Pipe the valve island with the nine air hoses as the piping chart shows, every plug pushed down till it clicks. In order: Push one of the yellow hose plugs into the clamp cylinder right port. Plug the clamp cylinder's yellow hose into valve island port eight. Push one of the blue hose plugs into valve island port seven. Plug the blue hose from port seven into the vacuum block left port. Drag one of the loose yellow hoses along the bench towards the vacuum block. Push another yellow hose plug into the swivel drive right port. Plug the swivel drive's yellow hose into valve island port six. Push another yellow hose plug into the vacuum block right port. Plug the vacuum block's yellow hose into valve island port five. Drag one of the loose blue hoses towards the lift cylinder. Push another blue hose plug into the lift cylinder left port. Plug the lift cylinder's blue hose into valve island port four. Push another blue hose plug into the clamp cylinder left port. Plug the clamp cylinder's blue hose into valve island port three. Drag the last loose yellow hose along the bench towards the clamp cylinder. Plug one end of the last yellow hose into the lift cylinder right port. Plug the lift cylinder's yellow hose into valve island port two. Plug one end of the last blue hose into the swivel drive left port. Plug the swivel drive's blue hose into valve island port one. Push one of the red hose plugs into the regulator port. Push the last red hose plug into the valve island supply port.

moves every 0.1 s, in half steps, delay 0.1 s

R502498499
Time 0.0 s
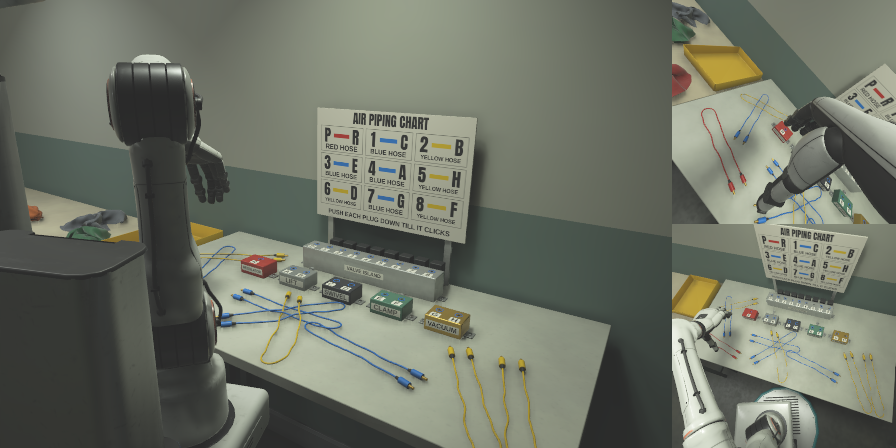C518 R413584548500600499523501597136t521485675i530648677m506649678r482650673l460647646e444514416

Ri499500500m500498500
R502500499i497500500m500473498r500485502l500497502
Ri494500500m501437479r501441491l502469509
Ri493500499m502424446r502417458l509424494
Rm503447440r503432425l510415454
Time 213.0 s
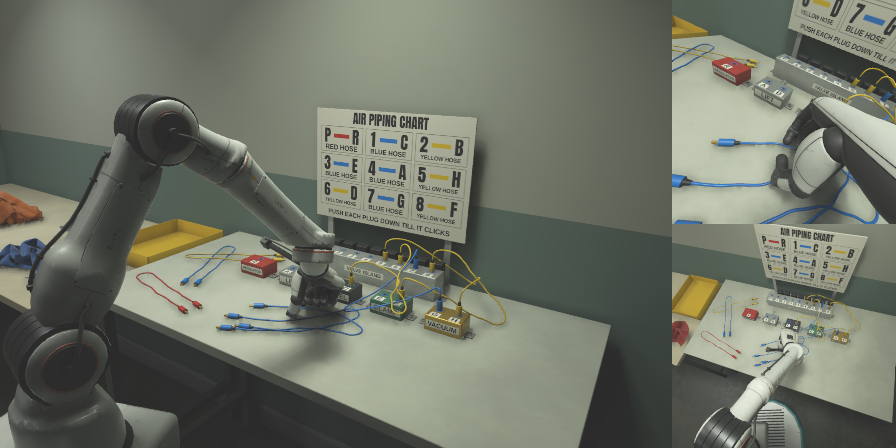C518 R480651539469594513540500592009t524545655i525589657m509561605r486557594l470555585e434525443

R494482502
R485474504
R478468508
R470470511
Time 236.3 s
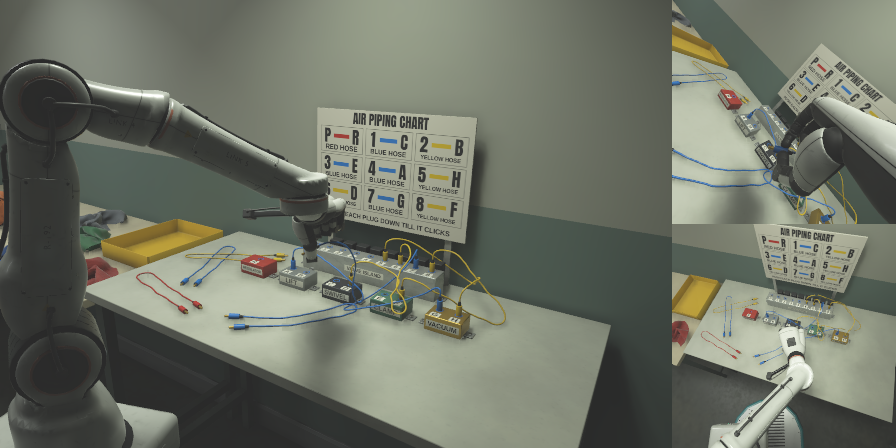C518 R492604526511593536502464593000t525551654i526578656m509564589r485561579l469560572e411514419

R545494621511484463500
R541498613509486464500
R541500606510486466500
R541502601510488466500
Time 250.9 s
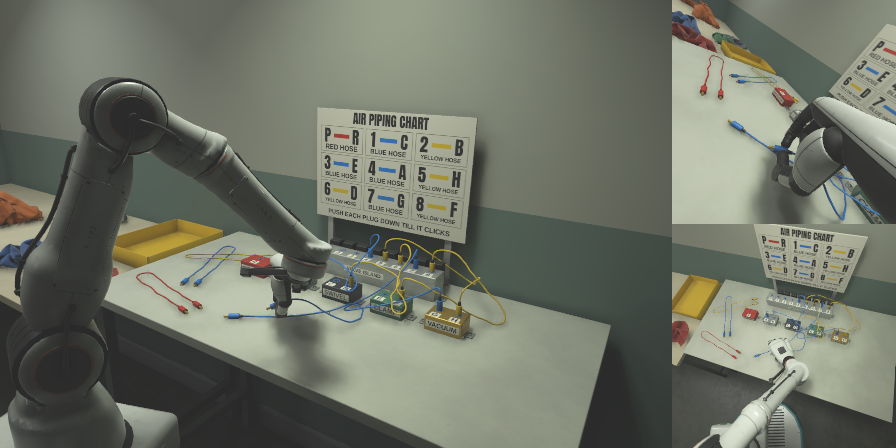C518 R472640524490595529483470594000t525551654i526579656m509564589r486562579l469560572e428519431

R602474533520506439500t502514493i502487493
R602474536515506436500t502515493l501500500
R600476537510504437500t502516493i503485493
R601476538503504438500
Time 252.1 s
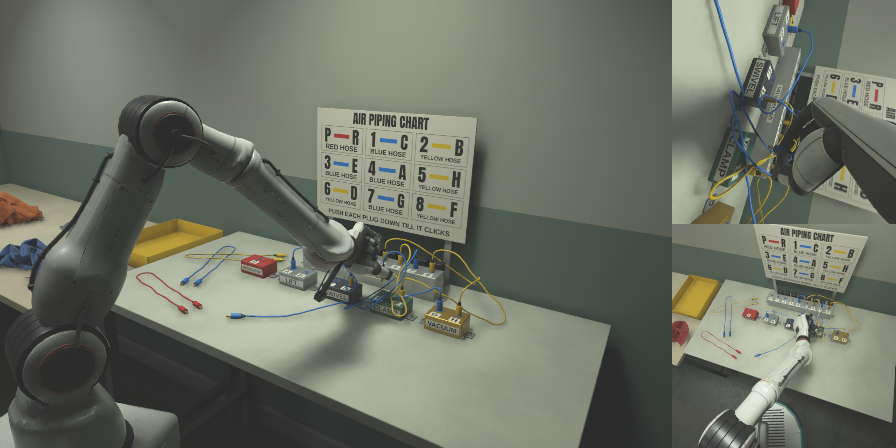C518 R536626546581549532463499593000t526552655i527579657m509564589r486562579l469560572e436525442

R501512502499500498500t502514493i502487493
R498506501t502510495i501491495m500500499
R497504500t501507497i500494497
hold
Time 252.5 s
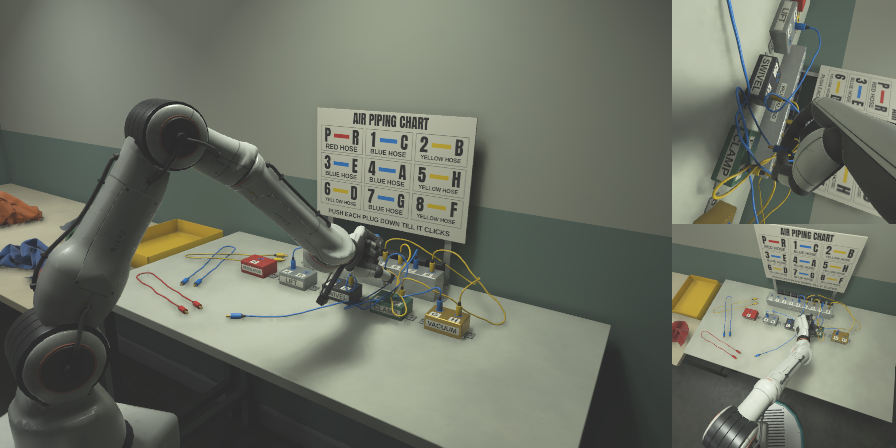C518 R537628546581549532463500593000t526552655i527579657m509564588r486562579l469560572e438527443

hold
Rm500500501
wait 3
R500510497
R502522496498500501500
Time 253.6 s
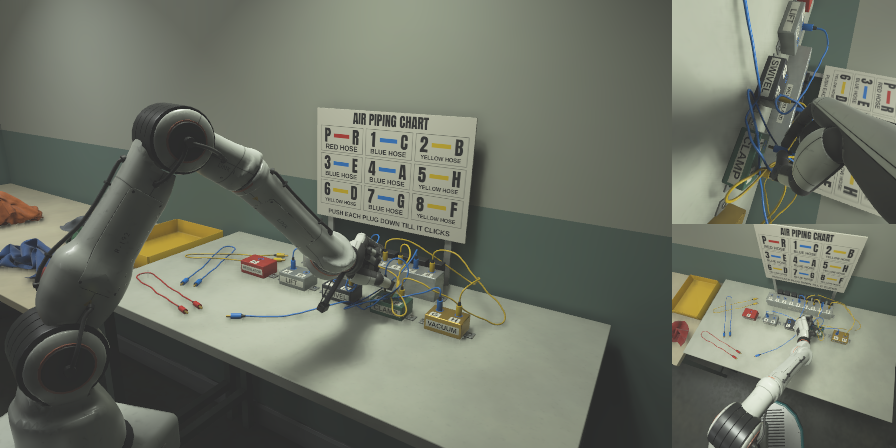C518 R537634546581549532463501593000t526552654i526579657m509564589r486562579l469560572e440529445

R499512498
R497510497
R497506497
Rt501509496i501492496
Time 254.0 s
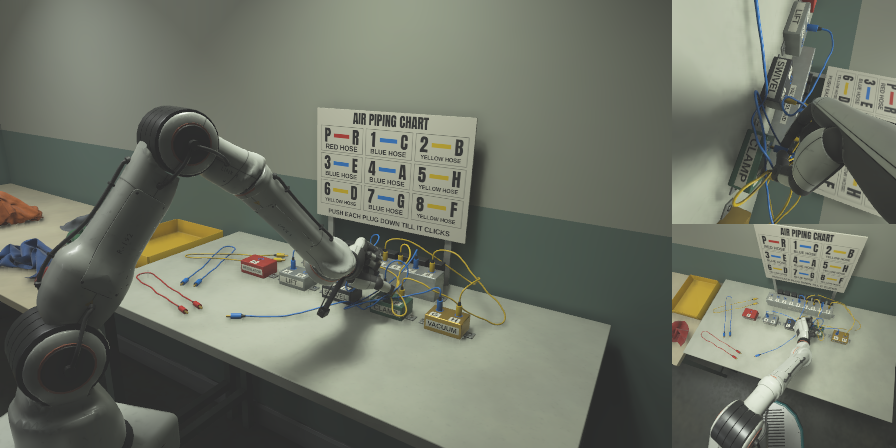C518 R537636546581549532463501593000t526552654i526579657m509564589r486562579l469560572e441530446

Rt502511495i502490495
Rt502512494i502489494
Rt502514494i503487493
Rt502515493i503486492
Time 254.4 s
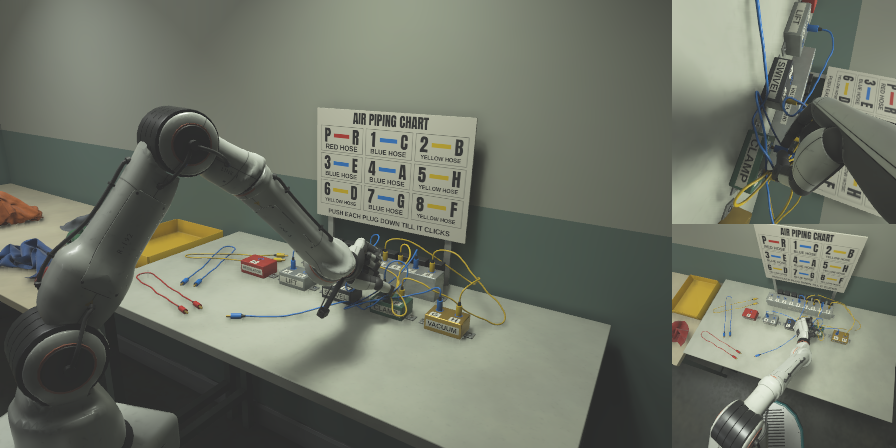C518 R537636546581549532463501593000t526552654i526579656m509564589r486562579l469560572e441530446

Rt502516493i503485492
hold
Rt502515492
hold
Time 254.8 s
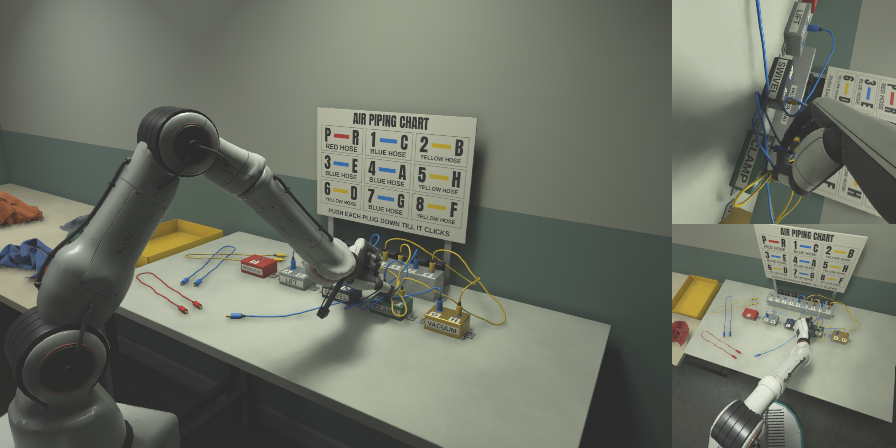C518 R537636546581549532463501593000t526552655i527580657m509564589r486562579l469560572e441530446

R499502498
R499506498
R500512497
R500516497t501516492i502484491
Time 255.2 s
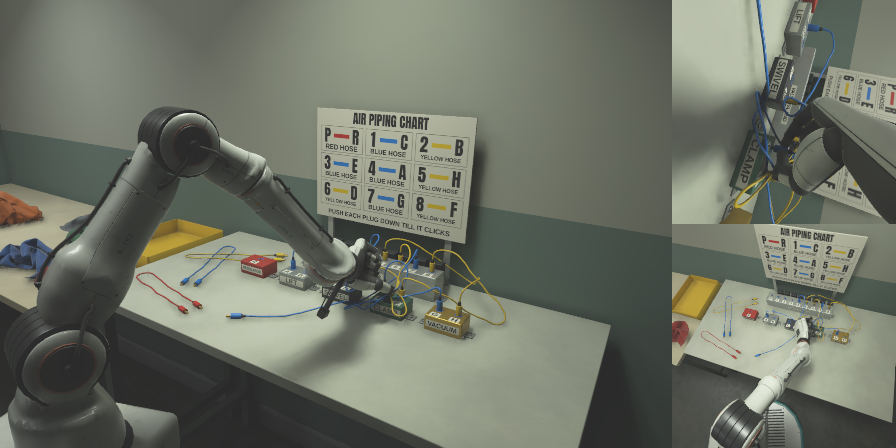C518 R537636546581549532463500593000t526552654i527579657m509564589r486562579l469560572e442530446

R499518498
R497518497
R496516495
R496516495
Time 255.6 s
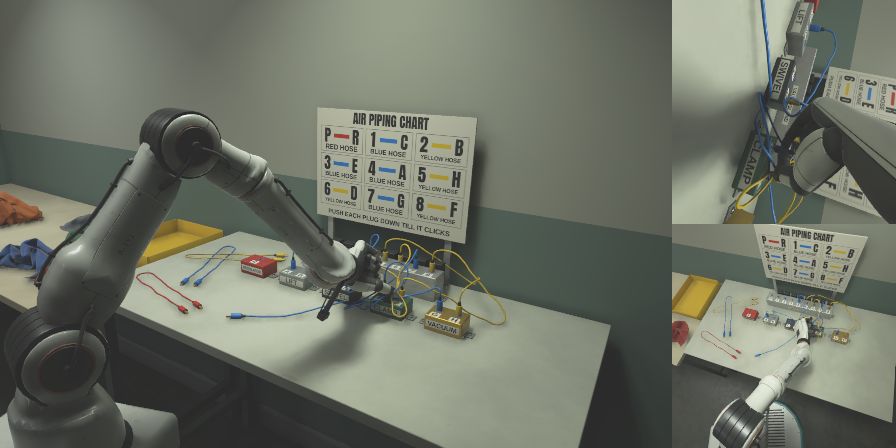C518 R537637546581549532463500593000t524552654i526579656m509564589r486562579l469560572e442531447

R495516494
hold
R495514494
R495516494
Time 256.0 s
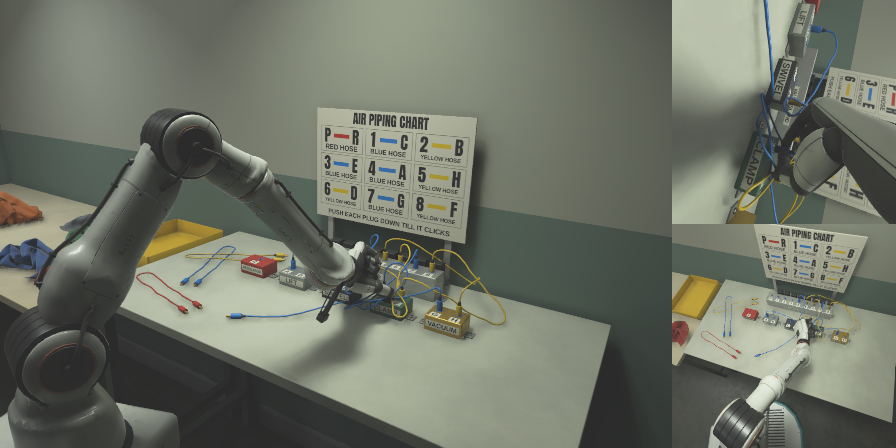C518 R537638546581549532463500593000t523553654i526580657m509564589r486562579l469560572e442531447

R496516495
R496516495
hold
hold
R497506497t504514493i503486492m500499501r500499501l501499501
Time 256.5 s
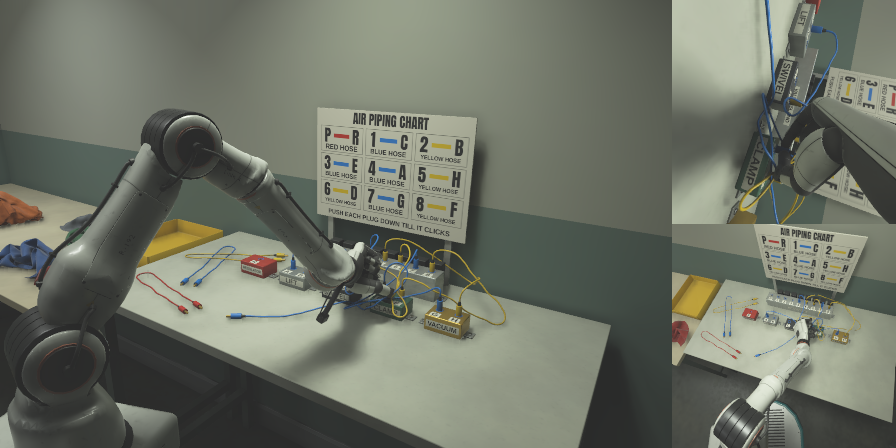C518 R537639546581549532463500593000t522553654i526580657m509564589r486562579l469560572e442531447

R497500497t503505497i501495496m500498507r500496504l502497504
R496498498t502495500i499505499m500499508r500498508l501498507
Rt501492501i498509500m499498512r500498508l501498507
Rt501492501i499510501m500500504
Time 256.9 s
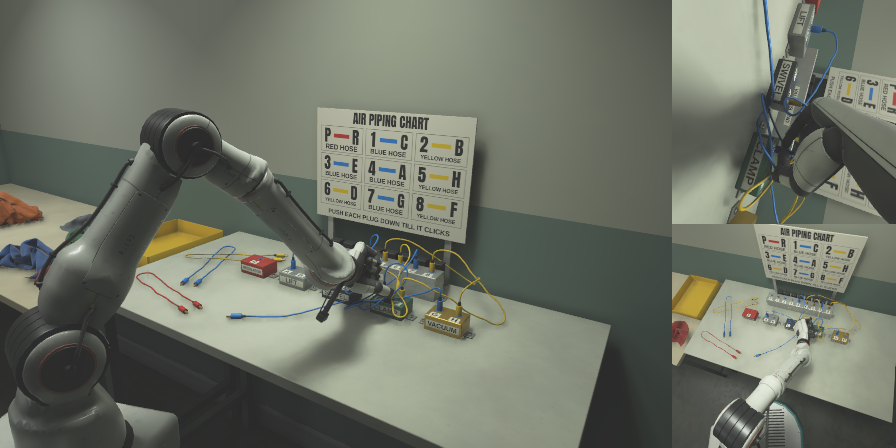C518 R536639546581550532463501593003t524549654i525584656m509562598r486559587l470557579e442531447

R497494497i499505501m500500503r500500503l500499502
R489488493t500499500i500501500m500500503r500500503l500500502
R480482491i500499500m500500503l500500502
R473470489m500500503r500500503l500500503
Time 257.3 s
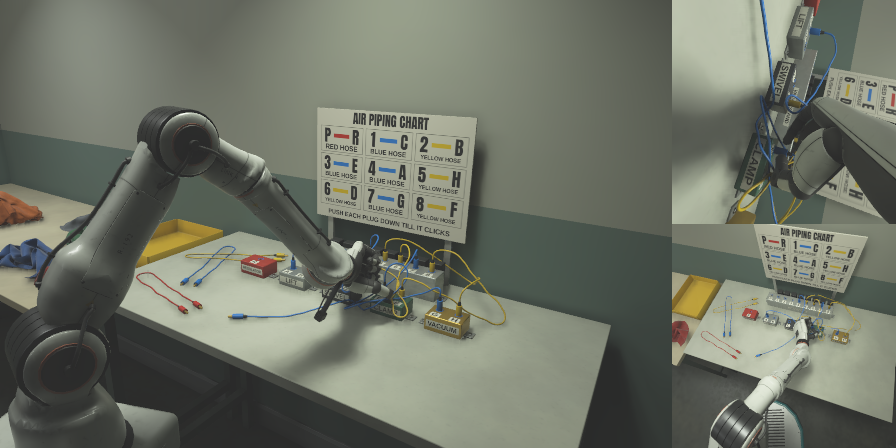C518 R535637545581549532463501593010t524544655i525590657m509561602r486558590l469556581e441530446

R469462487m500500503r500499502
R473456489r500499502
R480462491l501500501
R488476495
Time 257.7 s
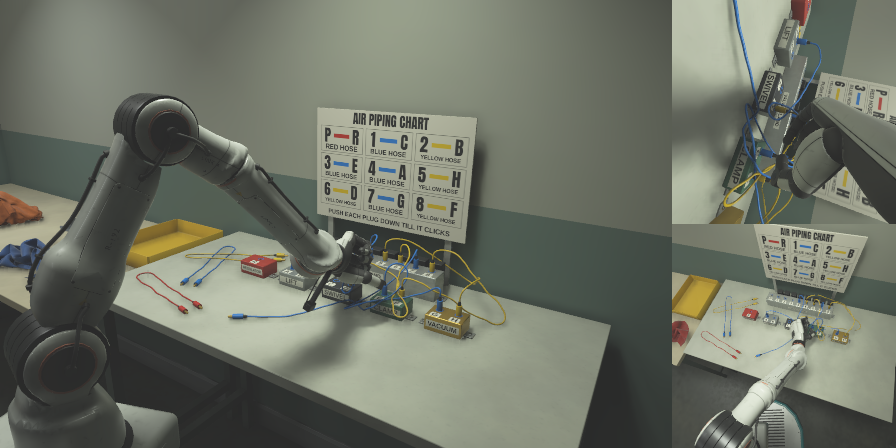C518 R529629543581549532463500593009t524545655i525589657m509561605r486557593l469556584e435525442

hold
hold
hold
R485498491
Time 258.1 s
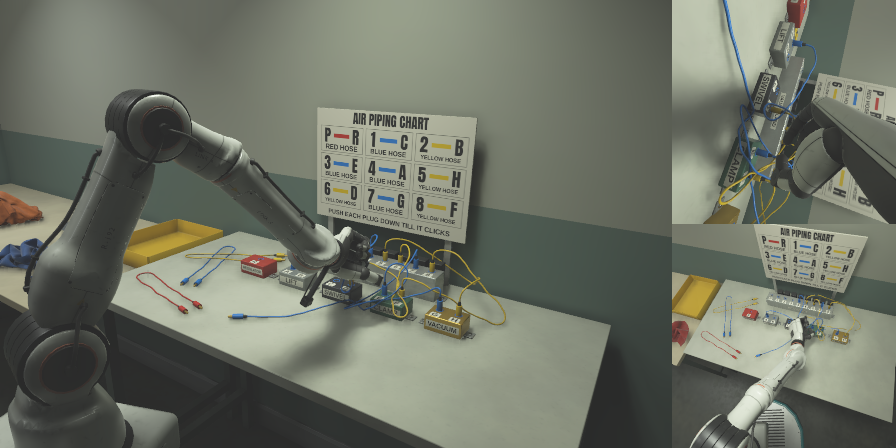C518 R528628542581549532463501593009t524545655i525589657m509561606r486557594l470556584e433523440

R466498484500498500500
R437494474500496500500
R418490466498494501500
R406484461498494501500
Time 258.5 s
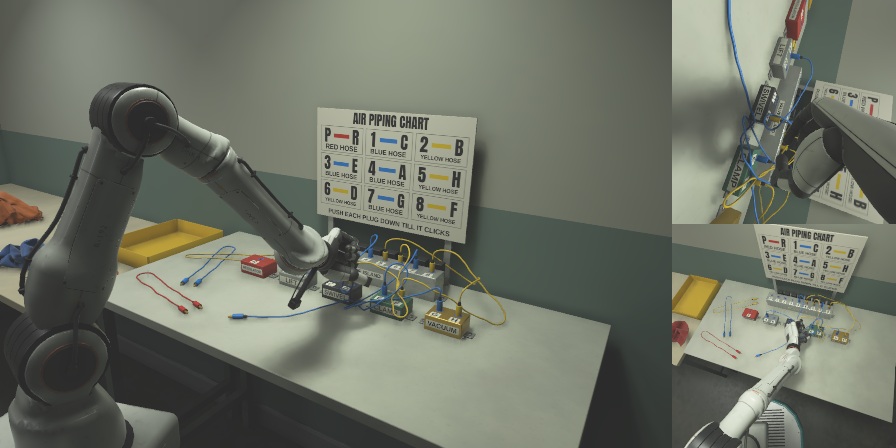C518 R519627539580549533461501592009t524545655i525589657m509561606r486557594l470556584e429521437

R409480461498494501500
R415478466498494501500
R425476468498494501500
R445478478498496501500
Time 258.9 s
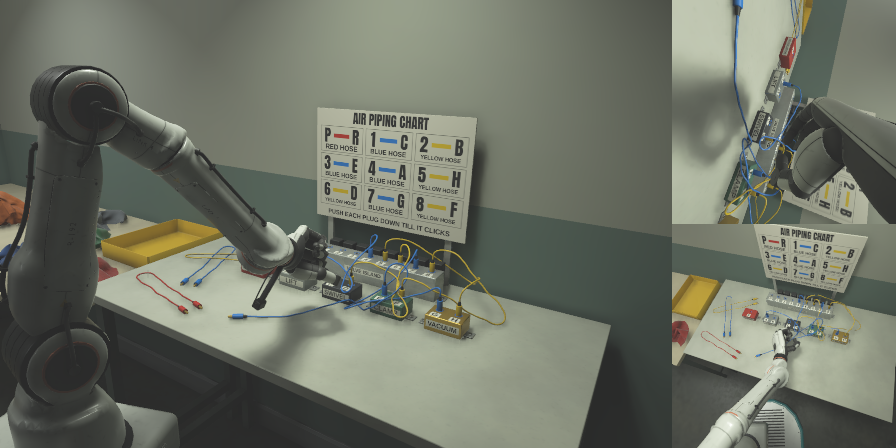C518 R498622530578550537456501590009t524545655i525589657m509561606r486557594l470556584e412514423

R467484485498498501500
R486494493
R496498498
hold
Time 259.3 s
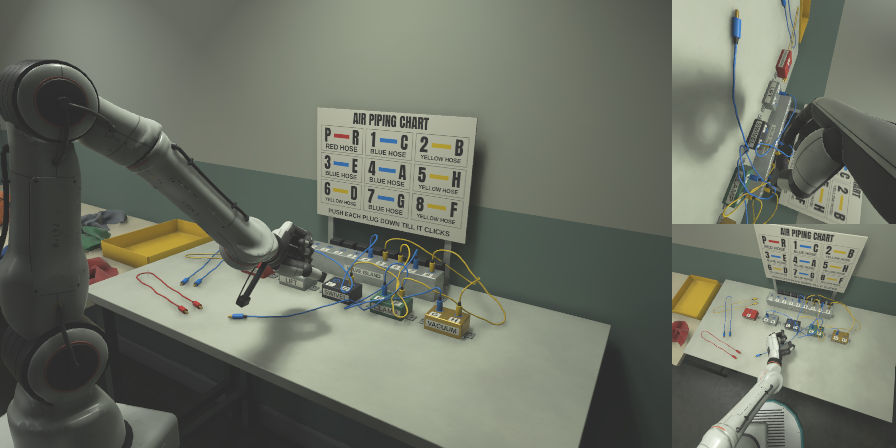C518 R493620528578550538456501590009t524545655i525589657m509561606r486557594l470556584e408514420

hold
hold
hold
B502502500
B509508500
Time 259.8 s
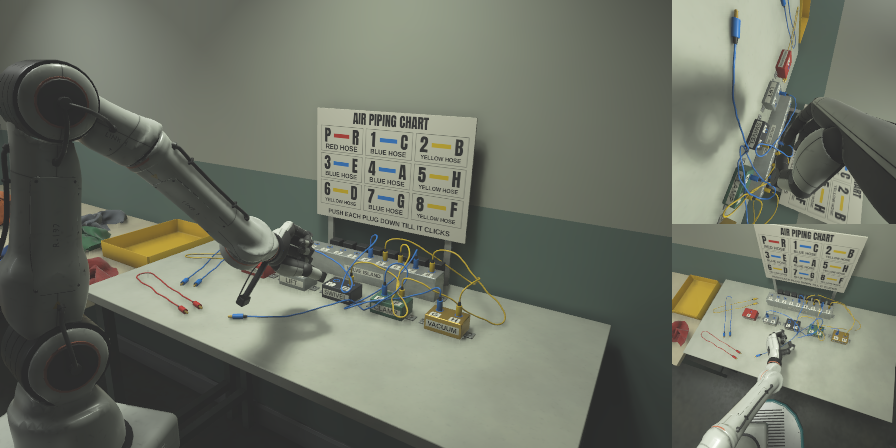C518 R493620529578550538456501590009t524545655i525589657m509561606r486557594l470556584e408514420

B518516500
B527524500
B535531500
B542536499
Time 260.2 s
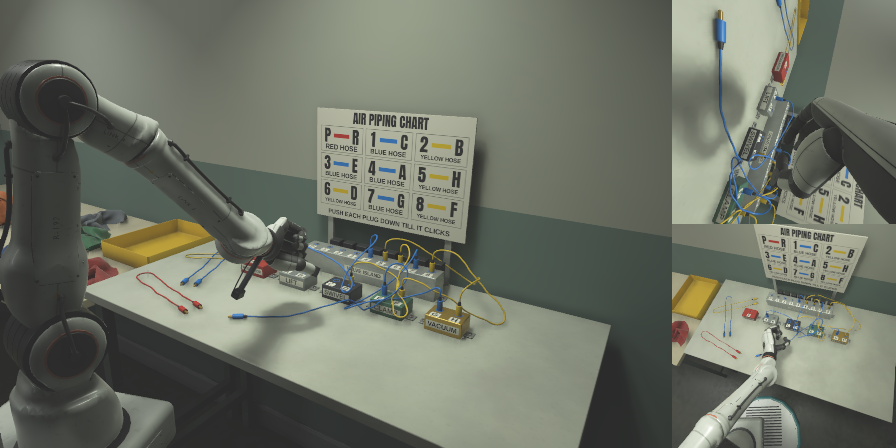C518 R488620539578550538455501590009t524545655i525589657m509561606r486557594l470556584e404514428

B546539499
B548542500
B548543500
B546541500
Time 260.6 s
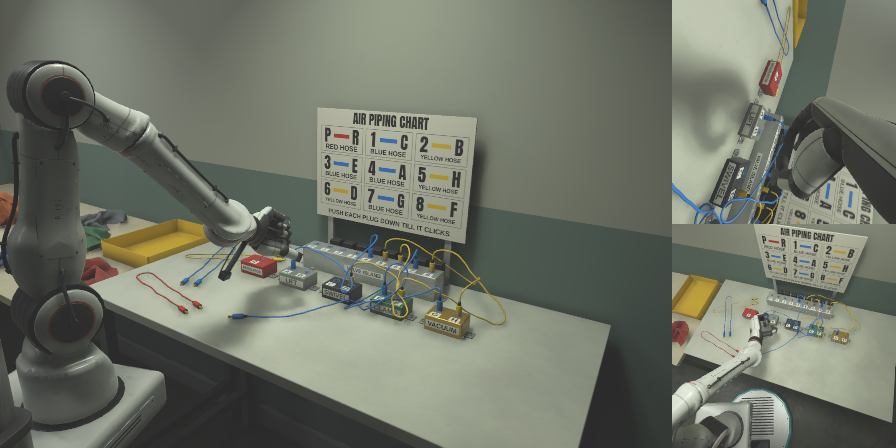C518 R476620563578550538456501590009t524545655i525589657m509561606r486557594l470556584e392514451

B542537500
B537532500
B530526500
B522519500
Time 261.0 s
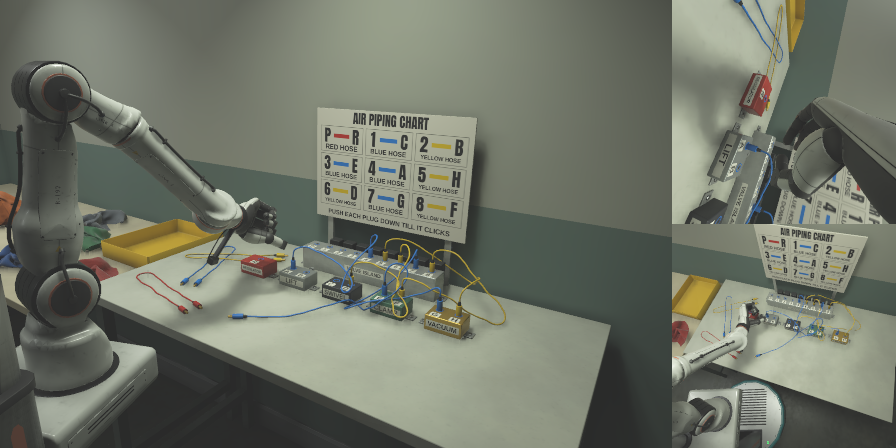C518 R465620584578550537456502590009t524545655i525589657m509561606r486557594l470556584e381514472

R501498494501498502500 B512510500
hold
hold
R502500499
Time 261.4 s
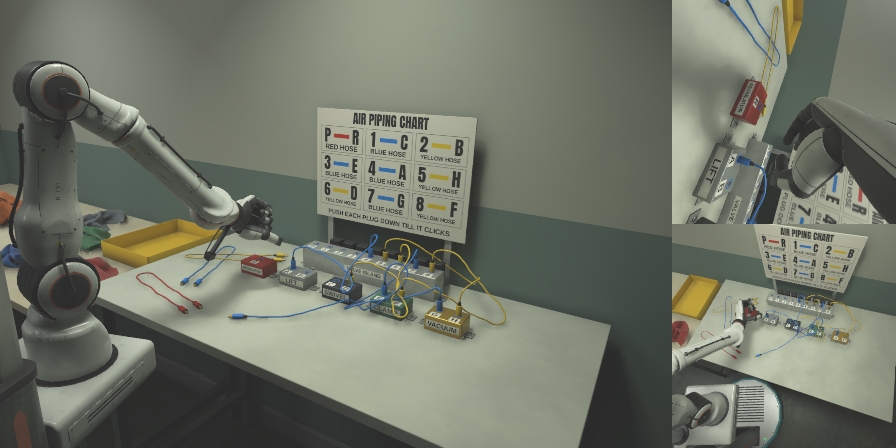C518 R462620588577551538455501589009t524545655i525589657m509561606r486557594l470556584e377513479

hold
hold
hold
R498500491503500503500
R499502483505502509500
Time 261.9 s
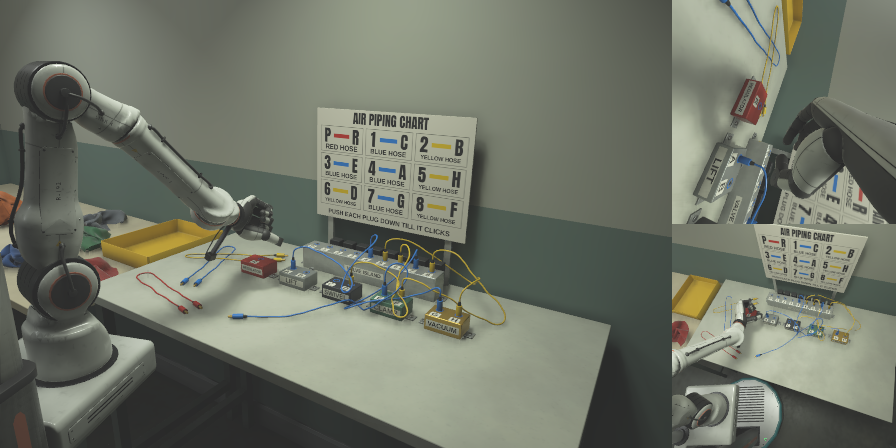C518 R462620588577551538455501589009t524545655i525589657m509561606r486557594l470556584e377514479

R497506468507502518500
R497510456512502527500
R496512441514504535500
R493516435512506542500
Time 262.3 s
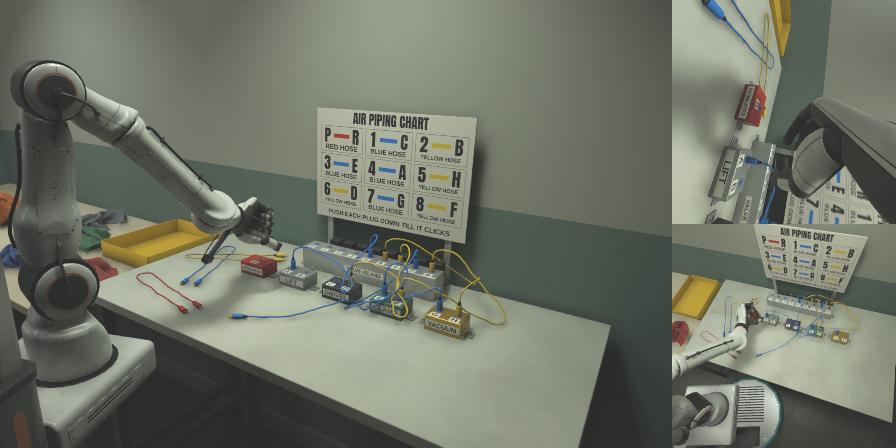C518 R461622582571558540457490590009t524545655i525589657m509561606r486557594l470556584e376513477

R495516434508506545500
R498518434507504546500
R498518434502504550500
R499518436499504552500
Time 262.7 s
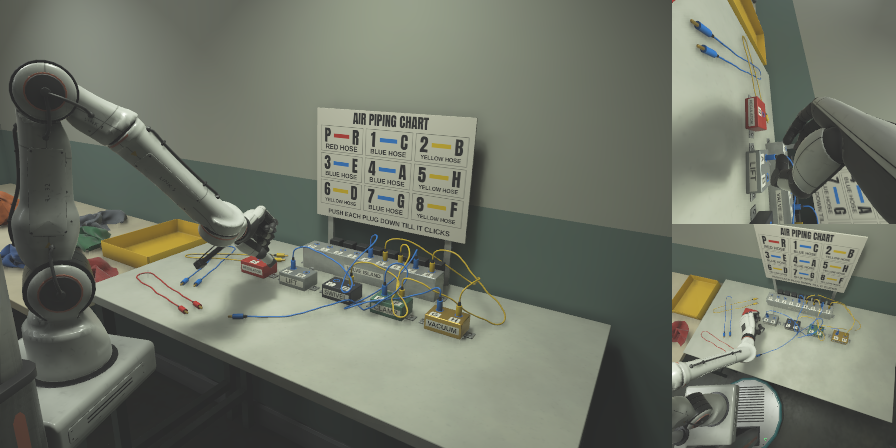C518 R458627567548576544468468589009t524545655i525589657m509561606r486557594l470556584e378513475

R499518436495504553500
R499518436490502554500
R499520436483500555500
R500520438478498555500
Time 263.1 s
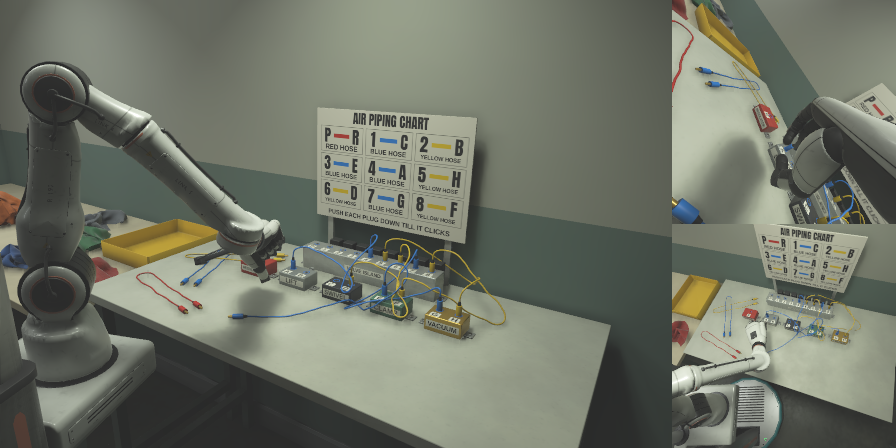C518 R456630555520589542482461590009t524545655i525589657m509561606r486557594l470556584e383514476

R501520442472496554500
R501520442466494554500
R500520446461492550500
R501520450459492544500
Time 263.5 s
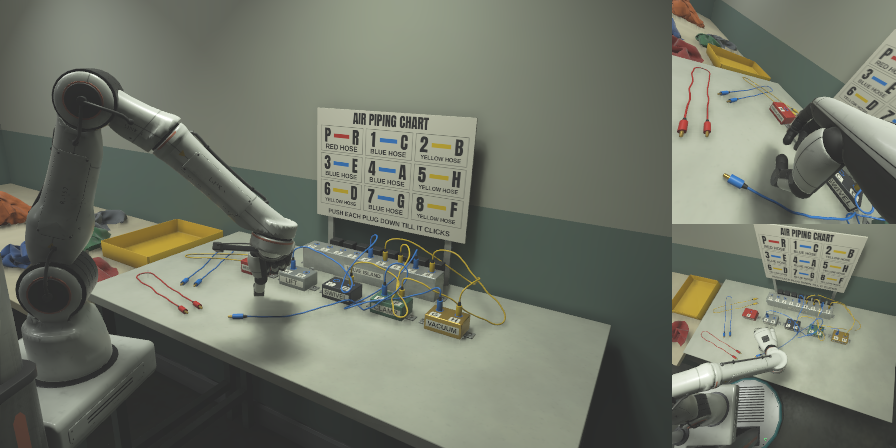C518 R454635539477595521493476597009t524545655i525589657m509561606r486557594l470556584e400518478

R498520463464492532500
R498520473471494524500
R499526486481496515500
R500530497490498510500
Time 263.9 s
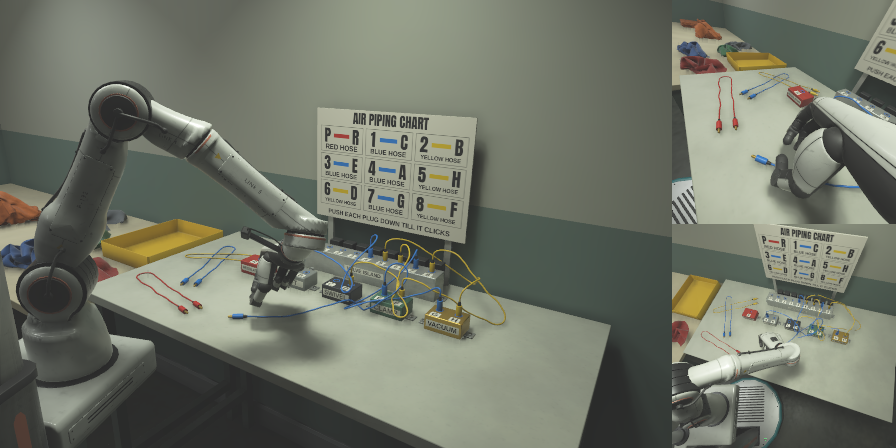C518 R453639531456590500492496600009t524545655i525589657m509561606r486557594l470556584e408522480

R500526500495498507500
R500518500498500504500
hold
hold
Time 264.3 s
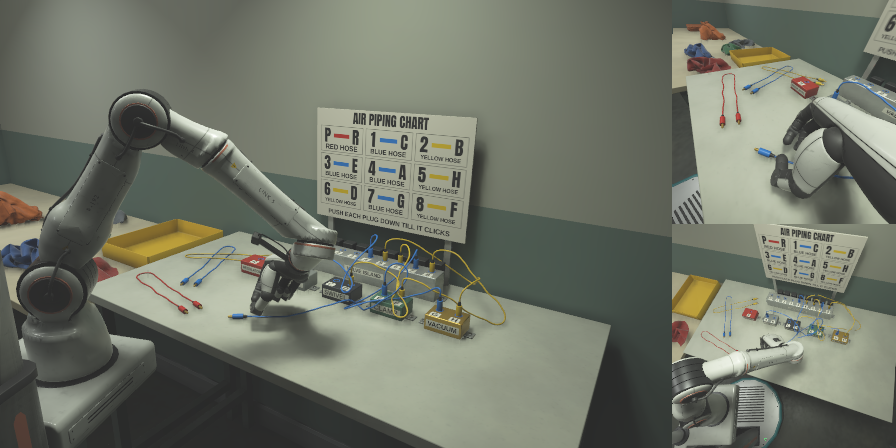C518 R453644530450586495491500600009t524545655i525589657m509561606r486557594l470556584e415525482

hold
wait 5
R498500501
hold
hold
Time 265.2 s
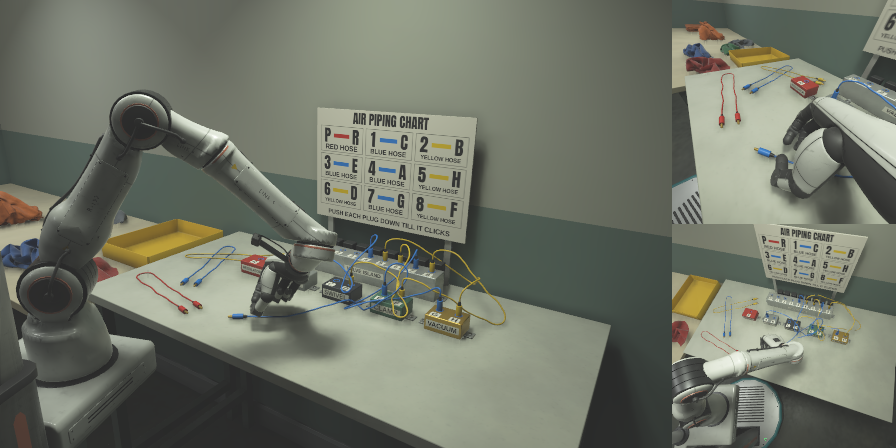C518 R453645530450587495491500600009t524545655i525589657m509561606r486557594l470556584e415525482

hold
R480510498500504500500
R462520495500508500500
R459524495
R469522497
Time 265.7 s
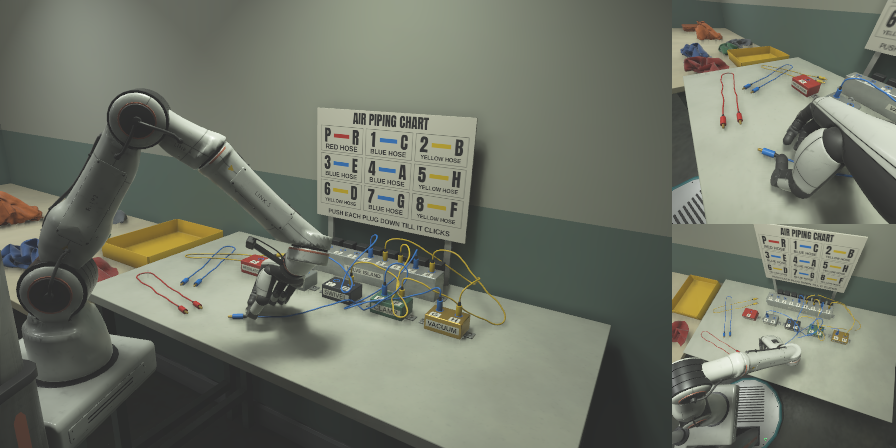C518 R449647530450586497494500600009t524545655i525589657m509561606r486557594l470556584e413525482

R479516499
R483510498
R489506499
R497504500
